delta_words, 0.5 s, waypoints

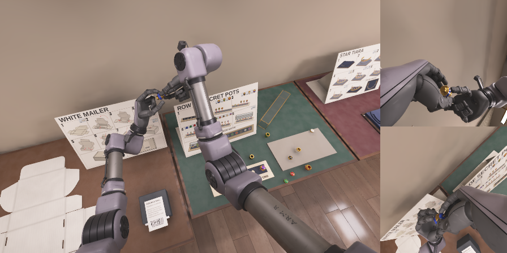R -95 499 426, -85 47 -23, 32 82 48, 11, tips 15 35 124, 22 62 125, 5 60 125, -12 43 56, -28 41 51. L -118 512 418, 86 -43 28, 44 34 -83, 29, tips 15 -25 124, 22 -69 126, 5 -68 125, -11 -40 65, -27 -38 58. Base. Head -17 60. Camera 877, 0 87 50, 100 0 0

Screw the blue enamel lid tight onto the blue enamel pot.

R right 0 tipaway 23 ccw 11 tipleft 6 close 11t502512496i500492497m500496498r500500500l500499500 L right 0 tipnear 18 cw 9 tipright 5 open 14t500507500i501493500m500493500r500500501l500500501 B500499500
